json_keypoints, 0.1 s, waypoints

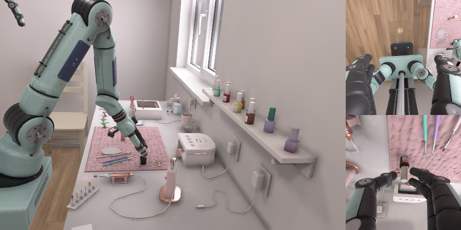R 289 -609 82, 6 -54 -84, 100 10 1, 30, tips 0 -27 177, 15 25 178, -15 25 178. L 366 -44 587, 0 0 -100, 0 -100 0, 152, tips 0 92 177, 15 -91 178, -15 -91 178. Camera -835 -503 629, 93 -19 -32, -18 -98 7
{"right": {"points": [282.0, -544.6, 182.7, 264.3, -611.8, 81.8, 313.8, -606.8, 82.1], "thumb": [0.0, -27.3, 176.6], "index": [15.2, 25.0, 177.6], "middle": [-15.2, 25.0, 177.7]}, "left": {"points": [365.8, -44.2, 706.8, 365.7, -130.4, 586.8, 365.8, 41.9, 586.8], "thumb": [0.0, 92.0, 176.6], "index": [15.2, -90.6, 178.0], "middle": [-15.2, -90.6, 178.0]}}

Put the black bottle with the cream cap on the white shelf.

{"right": {"points": [282.7, -547.1, 181.2, 271.4, -612.8, 80.0, 305.4, -609.9, 80.0], "thumb": [0.0, -17.8, 176.6], "index": [15.2, 17.8, 177.6], "middle": [-15.2, 17.8, 177.8]}, "left": {"points": [365.7, -44.0, 706.9, 365.6, -130.2, 586.9, 365.8, 42.1, 586.9]}}
